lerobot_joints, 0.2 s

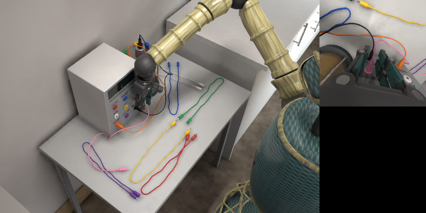R joints 132 32 49 107 -64 -67 78, 719 -123 136, 7 -2 -100, 34 94 0, 26. Torso joints 459. Base. Camera 357 805 1283, 19 -62 -76, -95 -31 2
{"j1.pos": 131.8, "j2.pos": 32.1, "j3.pos": 49.0, "j4.pos": 107.2, "j5.pos": -63.5, "j6.pos": -66.7, "j7.pos": 77.6, "grip.pos": 23, "t1.pos": 458.6, "forward.pos": 0.0, "left.pos": 0.0, "turn_left.pos": 0.0}

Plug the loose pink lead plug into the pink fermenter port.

{"j1.pos": 132.8, "j2.pos": 32.6, "j3.pos": 50.2, "j4.pos": 107.7, "j5.pos": -62.9, "j6.pos": -68.2, "j7.pos": 77.7, "grip.pos": 24, "t1.pos": 459.1, "forward.pos": 0.1, "left.pos": 0.0, "turn_left.pos": 0.0}
